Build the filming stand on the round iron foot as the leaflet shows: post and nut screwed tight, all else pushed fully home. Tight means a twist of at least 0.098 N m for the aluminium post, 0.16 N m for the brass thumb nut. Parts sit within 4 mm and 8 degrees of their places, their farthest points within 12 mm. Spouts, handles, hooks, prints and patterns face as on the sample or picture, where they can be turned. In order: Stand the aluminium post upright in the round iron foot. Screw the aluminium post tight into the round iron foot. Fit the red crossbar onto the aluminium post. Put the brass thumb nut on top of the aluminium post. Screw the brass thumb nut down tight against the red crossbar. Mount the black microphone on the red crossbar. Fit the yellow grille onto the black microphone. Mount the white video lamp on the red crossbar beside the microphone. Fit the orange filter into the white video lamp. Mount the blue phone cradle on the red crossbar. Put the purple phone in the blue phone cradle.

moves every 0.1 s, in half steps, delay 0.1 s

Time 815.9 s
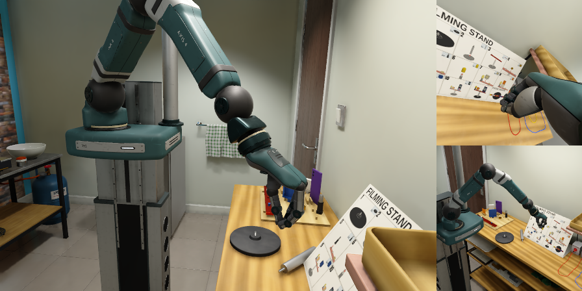C513 R532567365500600500576500435000t515542624i524550626m506551625e459454423

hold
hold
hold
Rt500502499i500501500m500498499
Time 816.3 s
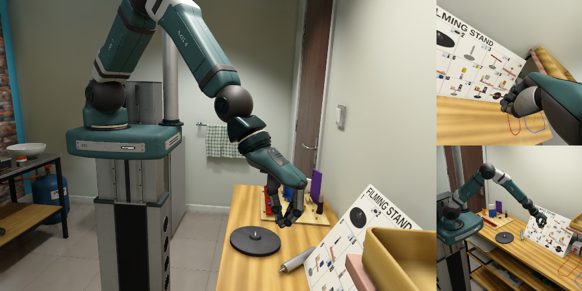C513 R532567366500600500576500435000t515542624i524550626m506551625e459454423

Rt500490502i501514503m499493493
Rt500475503i499533503m498487474
Rt498464502i493547499m499490460
Rt501459498i492538496m500500463
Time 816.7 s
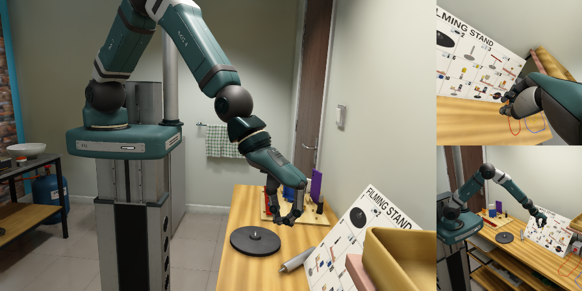C513 R532567366500600500576500435015t515526627i524573629m505539607e459454423

Rt501470496i494523495m501504479
Rt501482496i496509497m501503492
Rm501502496
Rm501502497
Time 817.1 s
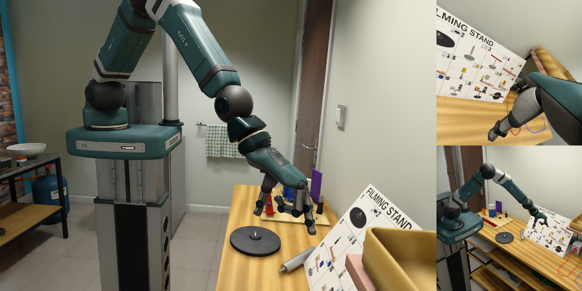C513 R532567366500600500576500435067t515491624i516604624m505542578e459454423

R505496506501500498500t500512501i500491501
R514484521504502495500t500516501i500489501
R526490538506504492500i500486501
R537524556508508486500t500511500i500487500
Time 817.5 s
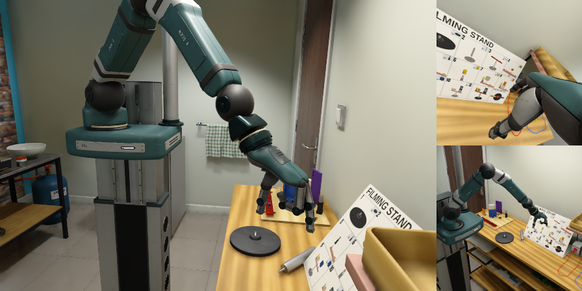C513 R534565368501600501576500435056t515499625i515597625m506543575e459453424

R545556567509508484500t500513500i500487500
R548570572512508484500t500506500i500489500
R546572575512508484500t500504500i500495500
R540572579512508484500t500503500i500497500
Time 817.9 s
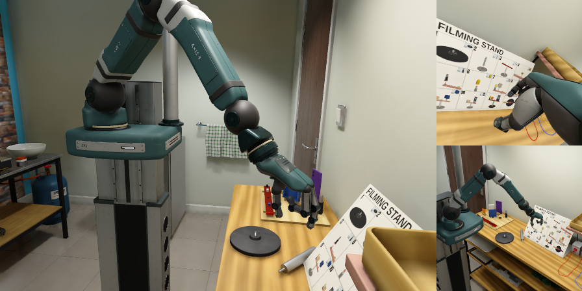C513 R543575381512599508572497431034t515513625i515581625m506544575e465457427

R538572579515508484500i500498500
R538572579515508484500t500499500i500499500
R535572580515506484500t500504499i500494499m500500499
R531572581515506487500t500502500i500499500
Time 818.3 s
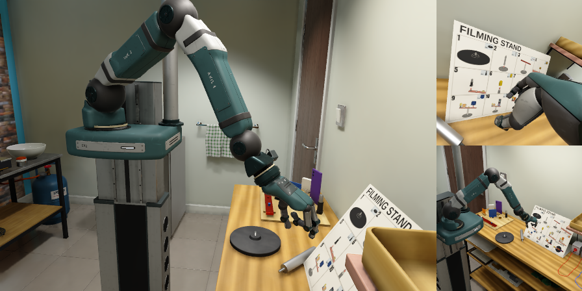C513 R552590398524596517567496426031t515515625i515578625m506544575e476467429

R528572582515506487500i500501500
R525574582517506485500
R521574574515504487500m500500501
R514570554512504491500
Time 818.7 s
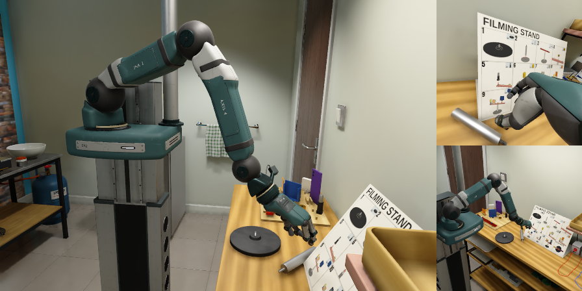C513 R559606415534590527564498423029t515517624i515577625m506544574e486480434

R507558533506502495500
R502530517
R501508506501500498500
hold
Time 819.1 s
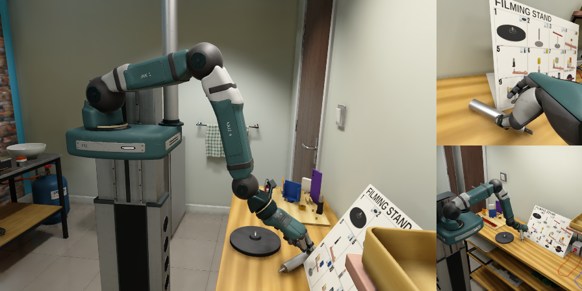C513 R561617423539587531563500422029t515516625i515577625m506544575e491491437

hold
hold
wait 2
R497518500t500502500i500499500
R497538500t500508499i500493499m500500499
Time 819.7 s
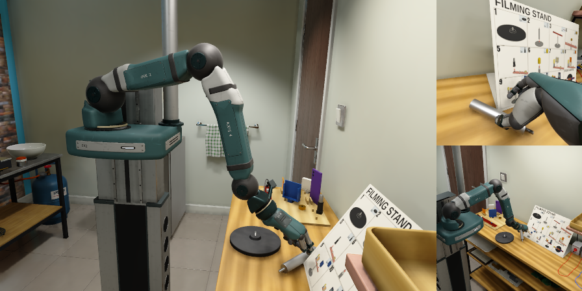C513 R561617423539587531562500422029t515516625i515577625m506544575e491491437

R497548500t500503500i500496500
R500544500t500508499i500493500
R498534499t500499500i500501500
R498524499i500501500m500500501
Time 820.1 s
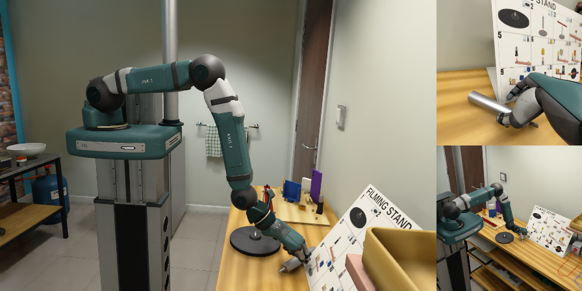C513 R561626424539587531562500422021t515522624i515572625m506543574e493499436

R498512499
Ri500502501
hold
hold
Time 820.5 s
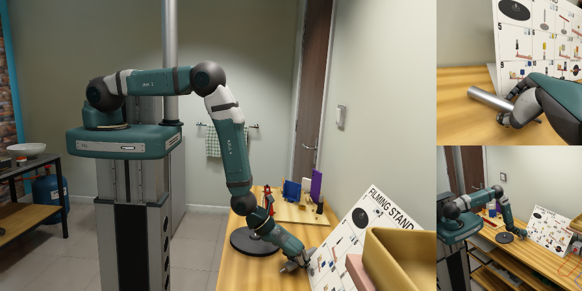C513 R560630424539587531562500422023t515521624i515573625m506543575e493502436

hold
Rt500505500i500494499
hold
Ri500495500
Rt500503500i500497500
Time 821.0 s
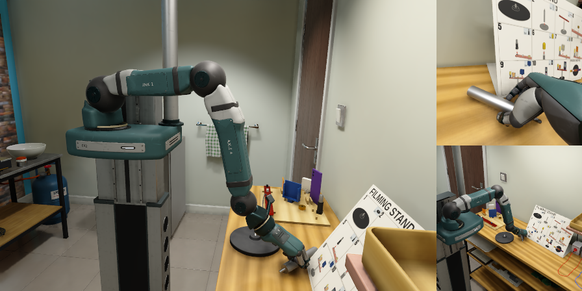C513 R560630423539587531562500422017t515524624i515569625m506543575e493502436

Rt500503500i500497500
Rt500503500i500496500
Rt500504500i500496500
Rt499500500i499500500
Rt501508498i501493498m500500498
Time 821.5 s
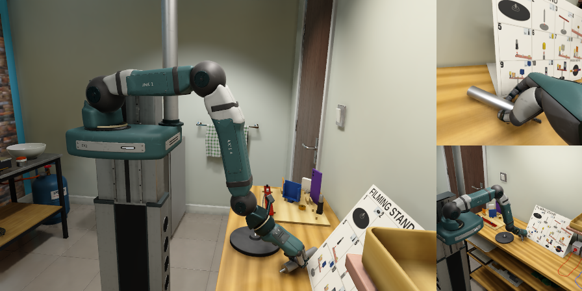C513 R560629423539587531562500422012t515527624i515566625m506543574e493502436

R500500500t501516495i502485495m500500497
Rt502521493i503480493m500500497
Rm500500497
Rt502520494i504479493m500500497
Rm500500497
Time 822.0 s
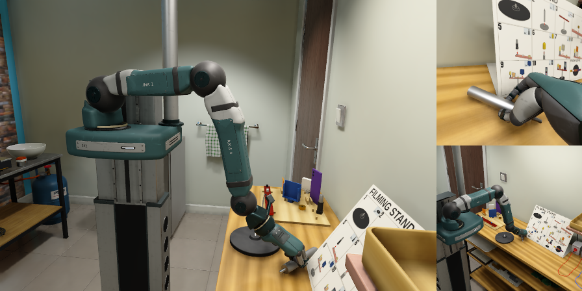C513 R561630423539587531562500422009t515529624i515564625m507544571e493502436

Rm500500497
hold
R500494500t502521493m500500497
R499488502
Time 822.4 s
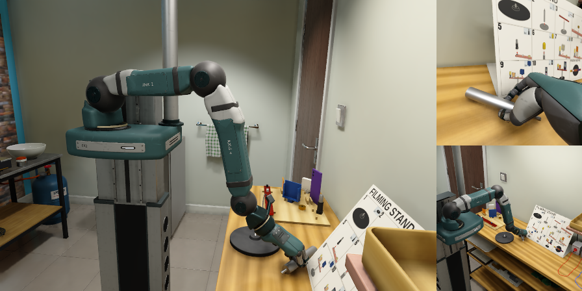C513 R561629423539587531562500422010t515529624i517564625m507544567e493502436

R497480500m500500497
R497476500
R497464500
R494450501t504521493m500501499
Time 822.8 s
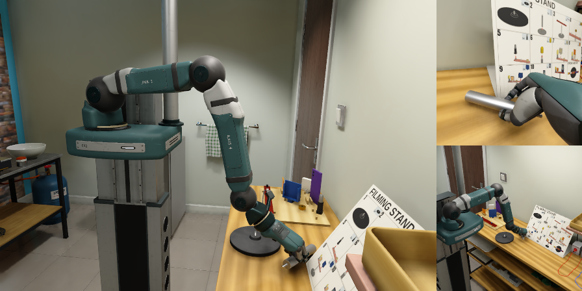C513 R560625423539587531562500422009t514529624i517564625m507544564e492499436

R494452501
R496474502
hold
hold
